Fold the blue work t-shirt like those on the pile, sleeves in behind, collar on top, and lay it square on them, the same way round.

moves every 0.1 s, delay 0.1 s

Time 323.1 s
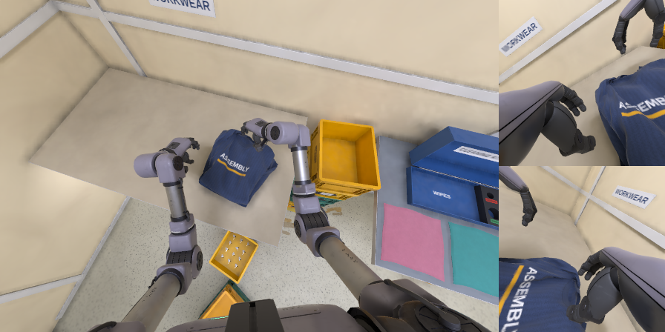C568 R498661346483598504443487581057t515511624i524583625m505583625r486583622l464583610e544644254 L438663329512599511480514403046t515484624i523422625m505422625r486422622l465422610e443650231

B485427554
B485427554
B486428554
B486430552
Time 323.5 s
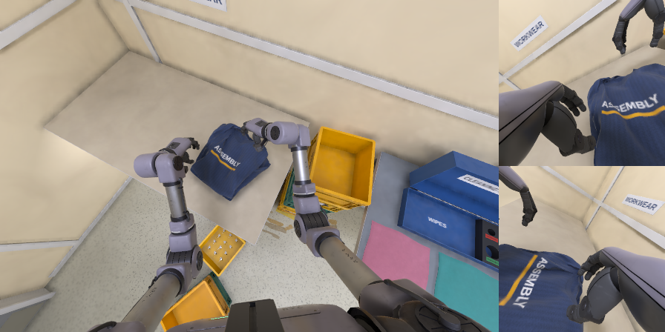C568 R498661346483598504443487581057t515511624i524583625m505583625r486583622l464583610e546644255 L438663328512599511480514403046t515484624i523422625m505422625r486422622l465422610e446650229

B486430552
B486433550
B487436548
B487436548
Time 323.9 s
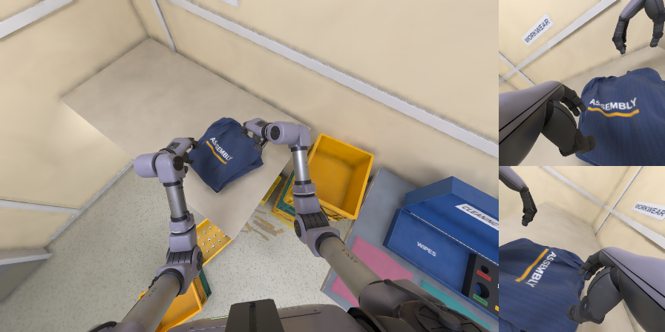C568 R498661346482598504443487581057t515511624i524583625m505583625r486583622l464583610e547644255 L437663329511599512480514403046t515484624i523422625m505422625r486422622l465422610e447650229

B488439545
B488443542
B488446541
B489450537
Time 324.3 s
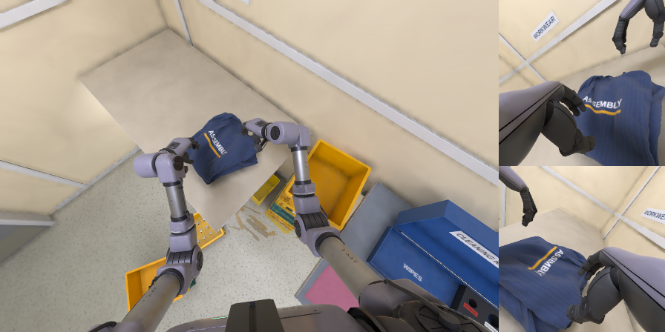C568 R498661346483598504443487581057t515511624i524583625m505583625r486583622l464583610e546644255 L438663329511599512480514403046t515484624i523422625m505422625r486422622l465422610e446650229

B490454534
B491457532
B492462529
B492466526
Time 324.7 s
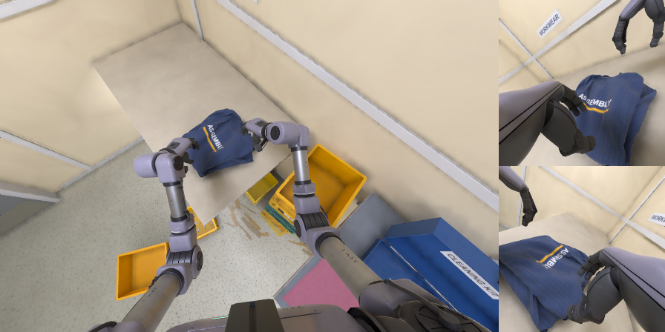C568 R498661346483598504443487581057t515511624i524583625m505583625r486583622l464583610e545644254 L438663329511599511480514403046t515484624i523422625m505422625r486422622l465422610e445650230

B493471522
B494475518
B496480514
B497485511
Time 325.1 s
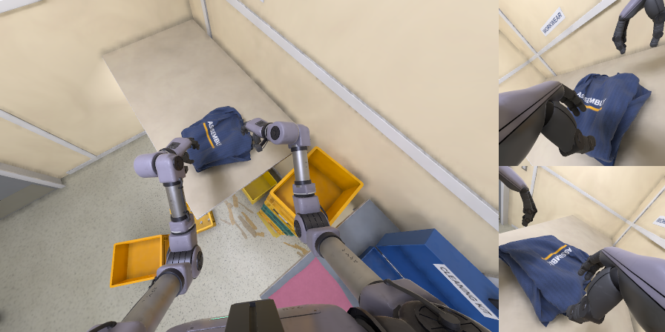C568 R498661346482598504443487581057t515511624i524583625m505583625r486583622l464583610e546644254 L438663329511599511480514403046t515484624i523422625m505422625r486422622l465422610e446650230

B498491507
B498496503
hold
hold
